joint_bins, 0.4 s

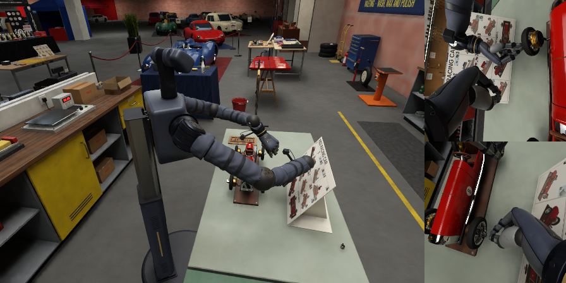R joints 54 32 -60 57 93 -92 -18, 495 -207 74, -76 2 -65, 44 74 -50, 0, tips 15 43 124, 17 54 126, 6 44 69, -10 40 61, -21 40 55. L joints 65 15 -77 90 50 -58 -15, 566 -76 164, 40 12 -91, -17 98 5, 0, tips 14 -39 123, 19 -50 125, 7 -44 68, -10 -41 60, -21 -41 55. Torso joints 814. Base. Camera -116 -1008 892, 29 82 -49, 94 -35 -3

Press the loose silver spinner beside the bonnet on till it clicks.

124 132 129 140 128 130 135 0 127 128 128 128 128 128 128 128 128 128 128 128 128 128 128 128 128 128 128 128 128 128 0 128 128 128 128 128 128 128 128 128 128 128 128 128 128 128 128 128 128 128
